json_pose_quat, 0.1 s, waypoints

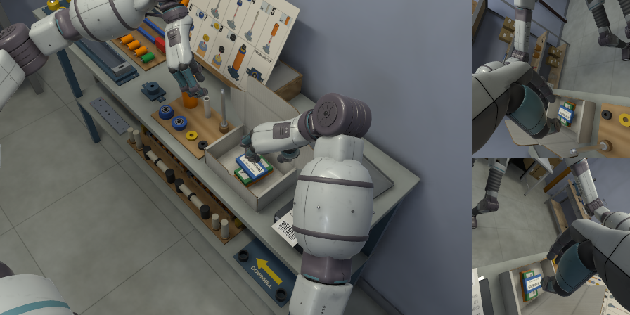R 705 -126 1098, 23 27 -94, -66 75 6, 38, tips 22 28 153, 30 86 155, 6 87 155. L 726 164 1113, 30 -30 -91, 69 72 -1, 36, tips 21 -30 153, 30 -86 154, 6 -86 154. Base. Camera 236 -541 1895, 41 46 -79, 75 -67 0
{"right": {"position": [0.705, -0.126, 1.098], "rotation": [0.156, -0.345, 0.921, 0.089], "gripper": 0.038, "thumb": [0.022, 0.028, 0.153], "index": [0.030, 0.086, 0.155], "middle": [0.006, 0.087, 0.155]}, "left": {"position": [0.726, 0.164, 1.113], "rotation": [0.200, 0.361, 0.907, -0.085], "gripper": 0.036, "thumb": [0.021, -0.030, 0.153], "index": [0.030, -0.086, 0.154], "middle": [0.006, -0.086, 0.154]}, "base": [0.000, 0.000, 0.000]}

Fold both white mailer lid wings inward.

{"right": {"position": [0.792, -0.154, 1.099], "rotation": [0.185, -0.454, 0.866, 0.100], "gripper": 0.035, "thumb": [0.021, 0.031, 0.153], "middle": [0.006, 0.085, 0.155]}, "left": {"position": [0.797, 0.149, 1.103], "rotation": [0.191, 0.459, 0.861, -0.104], "gripper": 0.035, "thumb": [0.022, -0.030, 0.153], "middle": [0.006, -0.085, 0.154]}}
